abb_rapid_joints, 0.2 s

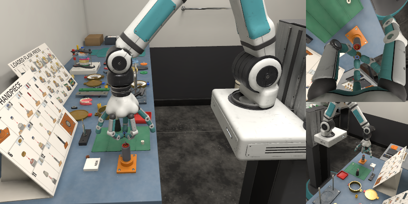R joints -9 14 124 0 42 -82, 481 67 121, 0 0 -100, -1 100 0, 17, tips 0 -16 132, 91 -29 144, 10 14 132, -10 13 132, -91 -30 144. Torso joints 695. Base. Camera 392 720 558, -1 -90 -44, -100 1 -1
MoveAbsJ [-8.9,14.0,123.5,0.3,42.5,-82.0], vmax, fine, tool0;
g_MoveTo 16.8;
Set_thumb [0.0,-15.9,132.3];
Set_index [90.5,-29.3,144.4];
Set_middle [9.8,13.6,132.5];
Set_ring [-9.6,13.4,132.2];
Set_little [-90.7,-29.8,144.3];
Set_torso [694.8];
Set_base [0.0,0.0,0.0];

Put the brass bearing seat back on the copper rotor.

MoveAbsJ [-8.8,14.0,123.5,0.3,42.5,-82.1], vmax, fine, tool0;
g_MoveTo 2.1;
Set_thumb [0.0,0.0,118.7];
Set_index [89.5,-29.3,145.4];
Set_middle [0.8,-0.4,120.5];
Set_ring [-0.6,0.9,120.6];
Set_little [-90.0,-29.2,145.0];
Set_base [0.0,0.1,0.0];
